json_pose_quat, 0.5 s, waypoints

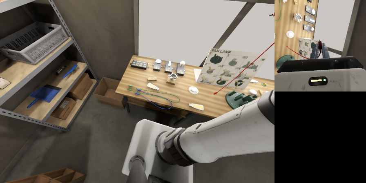R 529 -193 588, 61 34 -72, 67 26 70, 11. Base. Camera -11 171 707, 51 16 -85, 30 -95 0
{"arm": {"position": [0.529, -0.193, 0.588], "rotation": [0.176, 0.507, 0.775, 0.334], "gripper": 0.011}, "base": [0.000, 0.000, 0.000]}

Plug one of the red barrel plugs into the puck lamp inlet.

{"arm": {"position": [0.529, 0.008, 0.523], "rotation": [0.295, 0.327, 0.872, 0.215], "gripper": 0.000}, "base": [0.000, 0.000, -0.001]}
